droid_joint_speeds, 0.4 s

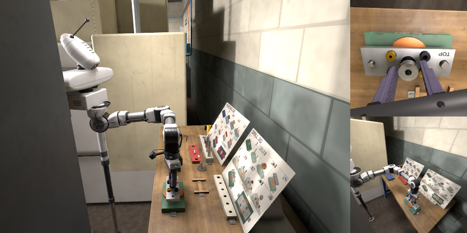R joints -21 96 87 91 84 93 77, 738 -232 96, 0 0 -100, -53 85 0, 39. Torso joints 623. Camera 1011 -1083 699, -27 91 -32, 96 28 -3

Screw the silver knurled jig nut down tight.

[0.01, 0.08, 0.08, -0.01, -0.07, -0.06, -2.05, 0.64, 0.000]
